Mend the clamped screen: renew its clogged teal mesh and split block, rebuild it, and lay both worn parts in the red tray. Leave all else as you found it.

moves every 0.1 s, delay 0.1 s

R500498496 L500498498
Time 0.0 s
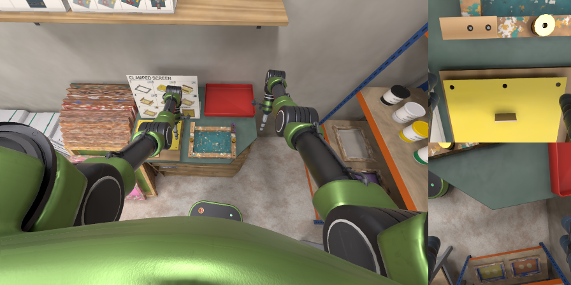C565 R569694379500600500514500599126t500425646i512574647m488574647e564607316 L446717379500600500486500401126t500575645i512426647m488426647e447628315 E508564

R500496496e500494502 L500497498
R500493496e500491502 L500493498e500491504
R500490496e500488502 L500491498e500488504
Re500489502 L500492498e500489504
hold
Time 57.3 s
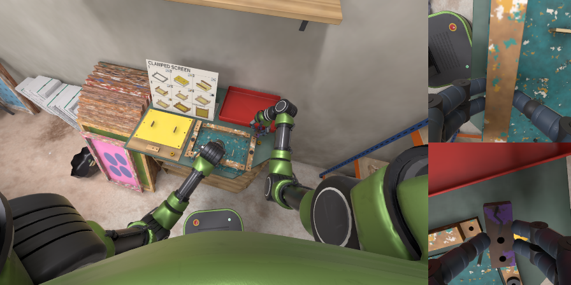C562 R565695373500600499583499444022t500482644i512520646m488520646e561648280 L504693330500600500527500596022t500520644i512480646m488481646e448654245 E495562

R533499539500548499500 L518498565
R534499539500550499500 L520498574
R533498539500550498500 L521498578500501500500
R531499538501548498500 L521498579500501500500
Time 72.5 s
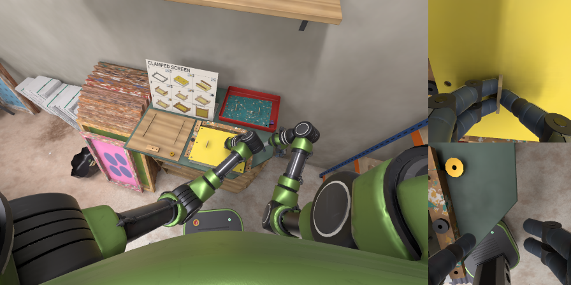C562 R574692336500600500596500472051t500466645i512534647m488534647e556654254 L526697342510597523404503529000t500507644i512492646m488493646e473645266 E495562

L499505499
L499505499
L499505499
L499506499
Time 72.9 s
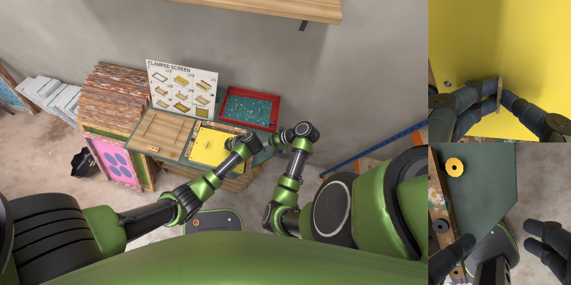C562 R574692336500600500596500472051t500466645i512534647m488534647e556654254 L526699342510597523404503529000t500507644i512492646m488493646e473645266 E495562

L499506499
L499506499
L499506499
L499506499
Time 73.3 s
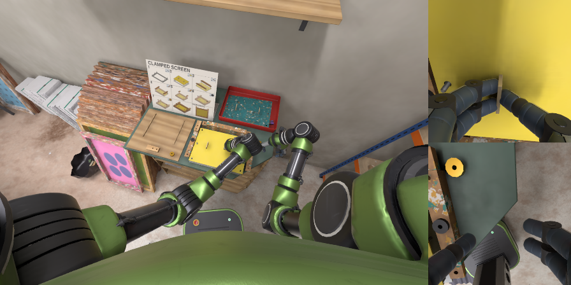C562 R574692336500600500596500472051t500466645i512534647m488534647e556654254 L526702342510597523404503529000t500507644i512492646m488493646e473645266 E495562

L499506499
L499506499
L499506499
L499506499
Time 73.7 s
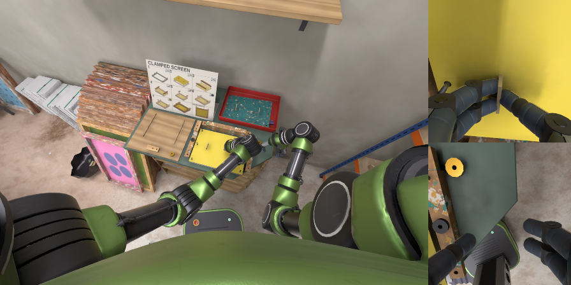C562 R574692336500600500596500472051t500466645i512534647m488534647e556654254 L526704342510597523404503529000t500507644i512492646m488493646e473645266 E495562

L499506499
L499506499
L499506499
L500505499
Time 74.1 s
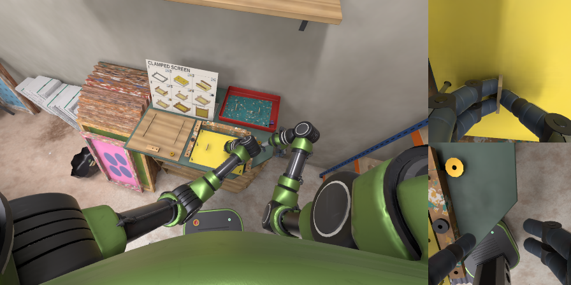C562 R574692336500600500596500472051t500466645i512534647m488534647e556654254 L526706342510597523404503529000t500507644i512492646m488493646e473645266 E495562

L500504499
hold
L499499499
hold
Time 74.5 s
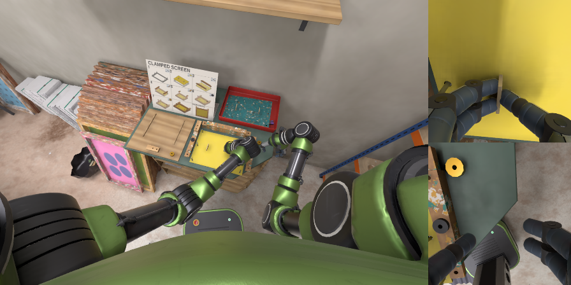C562 R574692336500600500596500472051t500466645i512534647m488534647e556654254 L526707342510597523404503529000t500507644i512492646m488493646e474645266 E495562

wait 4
L499499498t500478488i500521489m500521489
L499498498t500491496i500508496m500508496
Lt500501500i500499500m500499500
L499496499t500502500i500498500m500498500
L499488499t500503500i500497500m500497500
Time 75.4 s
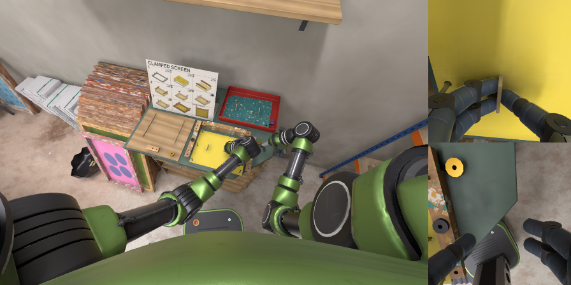C562 R574692336500600500596500472051t500466645i512534647m488534647e556654254 L526707341510597523404503529002t500509645i512490646m488491646e473645266 E495562

L499479500500501500500t500503500i500497500m500497500
L499469502499503501500t500512500i500489500m500489500
L497465506499508503500t500520500i500481500m500481500
L496472518499520506500t500522500i500479500m500479500
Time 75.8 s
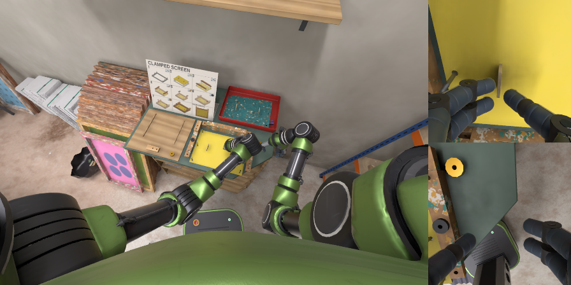C562 R574692336500600500596500472051t500466645i512534647m488534647e556654254 L526698342509597522405502532021t500520645i512481646m488481646e473645266 E495562

L494484530498533509500
L492493540497543511500t500508500
L490497544497548511500i500497500
L490498546496551510500
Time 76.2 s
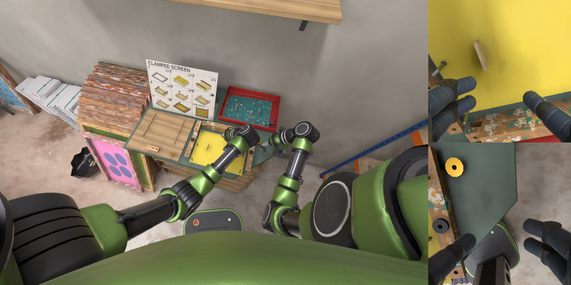C562 R574692336500600500596500472051t500466645i512534647m488534647e556654254 L524694354506599515429494570051t500535645i512466646m488467646e473643271 E495562

L490499546496551509500
L490499546496551507500
L491499545496551506500
L491499542496547504500
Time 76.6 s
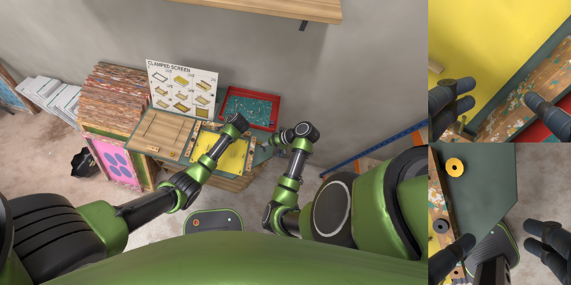C562 R574692336500600500596500472051t500466645i512534647m488534647e556654254 L521695370502600505482495598052t500535645i512466646m488466646e472640279 E495562

L492500538496542503500
L494504528497532501500
L496507519499522500500
L498506509
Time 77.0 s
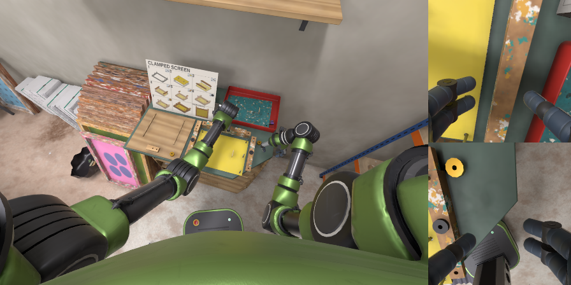C562 R574692336500600500596500472051t500466645i512534647m488534647e556654253 L519696380500600500524500597052t500535645i512466646m488466646e472635288 E495562

L498503503500505500500
hold
hold
hold
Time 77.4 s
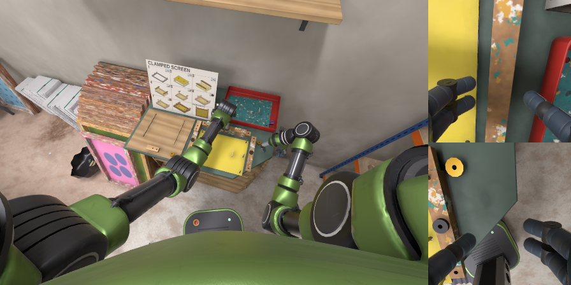C562 R574692336500600500596500472051t500466645i512534647m488534647e556654254 L518697382500600500528500596052t500535645i512466646m488466646e471634289 E495562

L500507499t500496500i500504500m500504500
L500514499t500488500i500512500m500512500
L500516498
L500512498t500488500i500512500m500512500
L500507498t500498500i500501500m500501500
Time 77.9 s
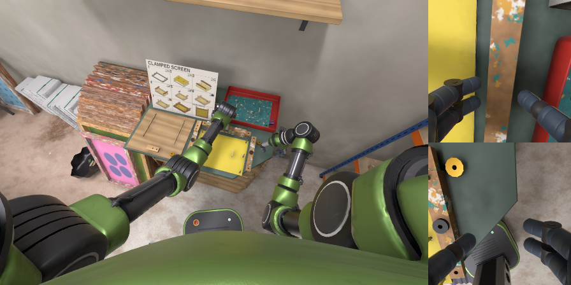C562 R574692336500600500596500472051t500466645i512534647m488534647e556654254 L519701382500600500528500596032t500525645i512476646m488476646e472634290 E495562

Lt500493498i500505499m500505499
Lt500485494i500511496m500511496
L499498499t500476489i500519493m500519493
L499491499t500477489i500519493m500519493
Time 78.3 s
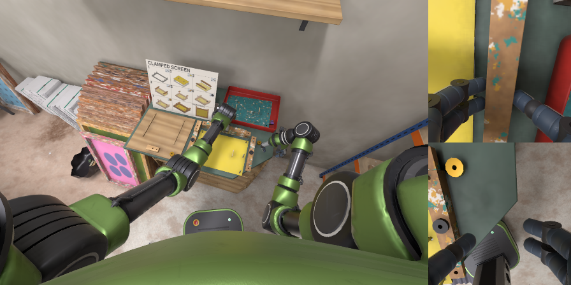C562 R574692336500600500596500472051t500466645i512534647m488534647e556654254 L519703381500600500528500596023t500520644i512479646m488479646e472634290 E495562

L499482498t500478490i500520493m500520493
L498474495
L496471488t500479491
L491478472
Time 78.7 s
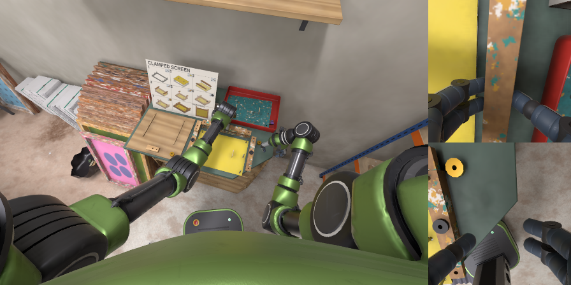C562 R574692336500600500596500472051t500466645i512534647m488534647e556654253 L519697381500600500528500596022t500519643i512480646m488480646e471636287 E495562

L486488454499500500500
L482496438
L480498431
L478499427
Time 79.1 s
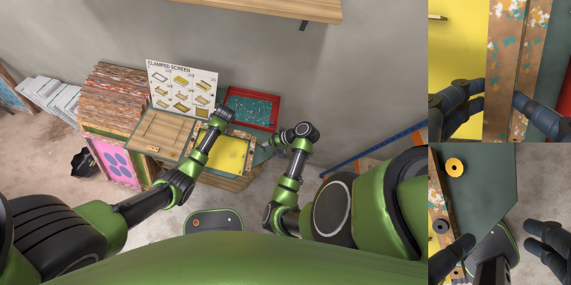C562 R574692336500600500596500472051t500466645i512534647m488534647e556654254 L514693365500600500528500596022t500519643i512480646m488480646e464646272 E495562

L478499426498499500500
L478500427
L480500430
L482502438499500501500
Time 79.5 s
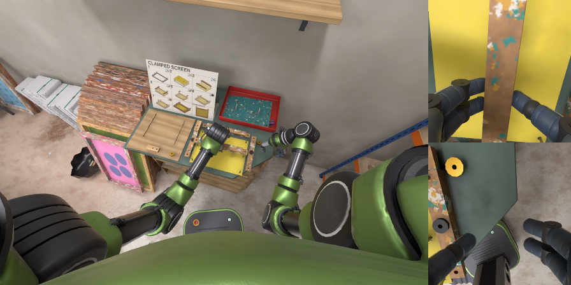C562 R574692336500600500596500472051t500466645i512534647m488534647e556654254 L507693341500600499527501596022t500519643i512480646m488480646e453653252 E495562

L485504449
L489509466
L494512481
L498510492499500500500
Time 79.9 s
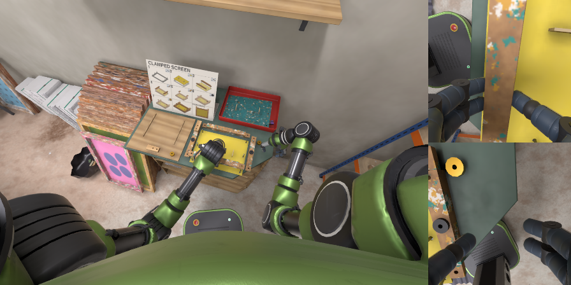C562 R575692336500600500596500472051t500466645i512534647m488534647e557654254 L503695325500600499527502596022t500519643i512480646m488480646e446654242 E495562

hold
L500501499499500500500
hold
hold
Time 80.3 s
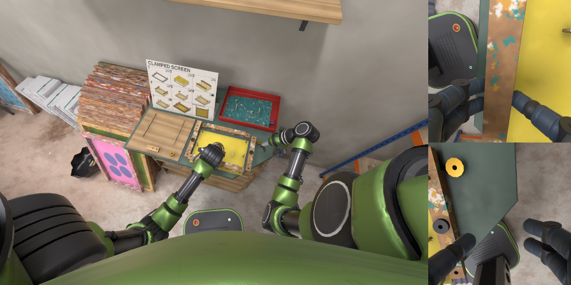C562 R574692336500600500596500472051t500466645i512534647m488534647e556654254 L502697324499600497527503596022t500519643i512480646m488480646e445654241 E495562

L500501500498500501500
L501503501497500502500
L501503501
hold
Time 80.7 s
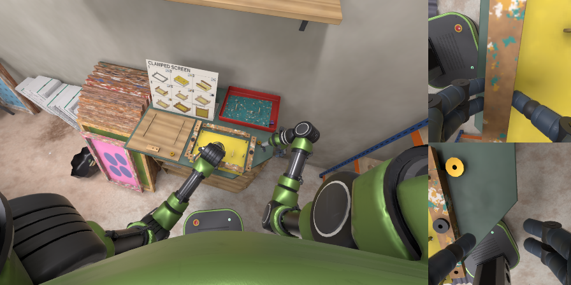C562 R574692336500600500596500472051t500466645i512534647m488534647e557654254 L503697324498600495527505596022t500519643i512480646m488480646e447654243 E495562

L500500499
hold
Lt500480492i500520492m500520492
hold
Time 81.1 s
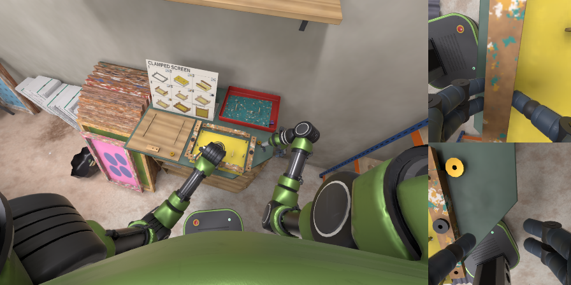C562 R574692336500600500596500472051t500466645i512534647m488534647e557654254 L503698324498600494527506596022t500519643i512480646m488480646e447654243 E495562

hold
L500500499
L500501498
L500503498
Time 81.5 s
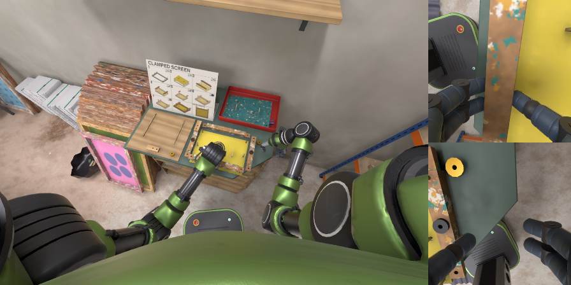C562 R574692336500600500596500472051t500466645i512534647m488534647e556654254 L503698324498600494527506596022t500519644i512480646m488480646e447654243 E495562

L499504498
L499505499
L499506499
L499506500
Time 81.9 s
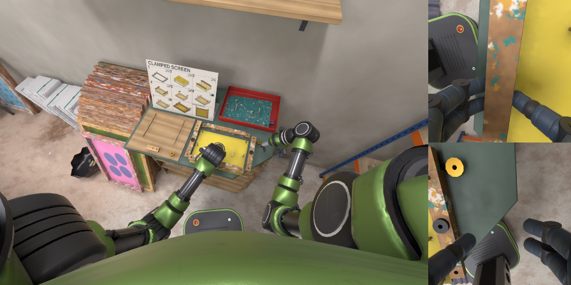C562 R574692336500600500596500472051t500466645i512534647m488534647e557654254 L503700324498600494527506596022t500519644i512480646m488480646e446654243 E495562

L499506499
L500506499
L500506499
L500506499
